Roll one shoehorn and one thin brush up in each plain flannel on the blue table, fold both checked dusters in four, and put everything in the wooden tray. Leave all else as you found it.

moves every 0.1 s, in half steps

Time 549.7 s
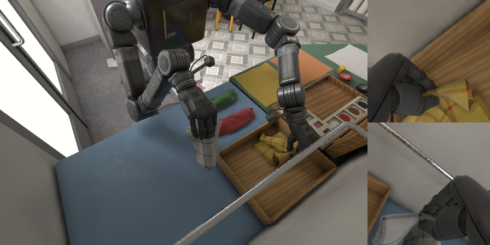C555 R516607318521589460541455421000t515537625i521551626m504549626r487547621l473549609e453640369 L596649321505599491448510585000t516462626i522447626m503450627r487453622l472451609e594593424

hold
hold
hold
L498490506498500499500e504490501
L494480511497500497500
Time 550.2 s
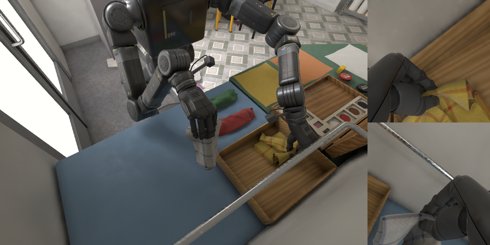C555 R516607318521589460541455421000t515537625i521551626m504549626r487547621l473549609e453639369 L596648321506599490448511585000t516462626i522447626m503450627r487453622l472451609e595593424

L493468514495500496500
L492464516493500496500
L493460514491500495500
L492460516489500494500
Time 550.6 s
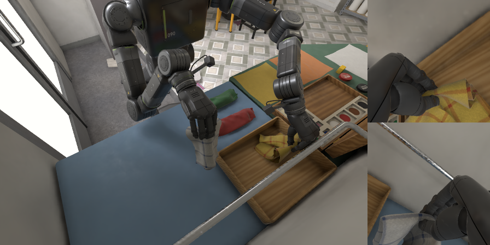C555 R516607318521589460541455421000t515537625i521551626m504549626r487547621l473549609e453639369 L595641324509598485449518584000t516462626i522447626m503450627r487453622l472451609e598590428

L493460514489500494500
L493458514489500494500
L494456513487500494500
L494454513486500491500e514484515
